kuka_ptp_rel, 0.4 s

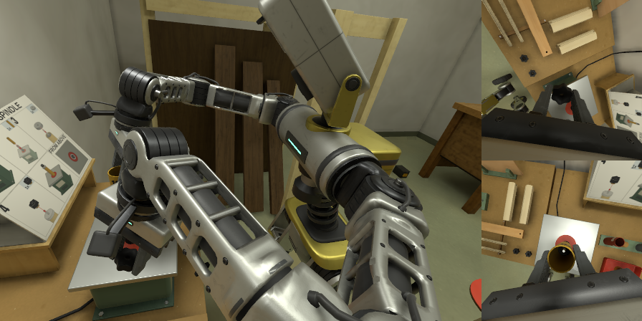R joints 97 17 -77 85 -98 91 43, 517 -8 361, 30 14 -94, 42 -91 0, 43. L joints 102 49 -85 109 -92 91 116, 469 192 344, 30 -2 -96, 79 -56 26, 36. Torso joints 426. Base. Camera 375 458 695, -23 -82 -52, -97 21 10

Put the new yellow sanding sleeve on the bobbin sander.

R: PTP_REL {A1 -5.17, A2 1.41, A3 -3.07, A4 3.26, A5 -4.32, A6 -4.66, A7 1.77}
R: GRIP(41.3)
L: GRIP(24.9)
